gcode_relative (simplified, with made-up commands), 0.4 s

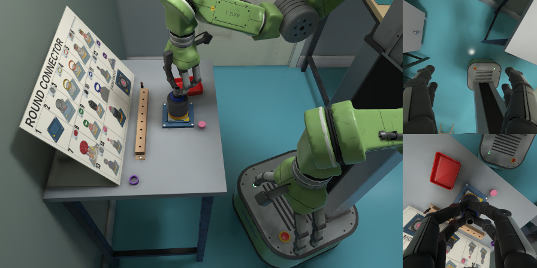R 448 -235 124, 0 0 -100, -27 96 0, 0, tips 18 -10 143, 18 5 142, -18 14 146, -18 -14 146. L 403 201 176, 0 0 -100, 0 -100 0, 126, tips 18 74 147, 18 -74 147, -18 -74 147, -18 74 147. Base. Camera 667 343 749, -26 -52 -81, -92 40 4

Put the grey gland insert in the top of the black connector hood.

T1 G91 G1 X0.4 Y-0.8 Z4.7 A0.0 B0.0 C0.0 S44.1
T1 M100 (thumb) 0.0 -22.4 2.2
T1 M100 (index) 0.0 24.7 3.1
T1 M100 (middle) 0.0 24.8 3.4
T1 M100 (ring) 0.0 -25.2 3.4
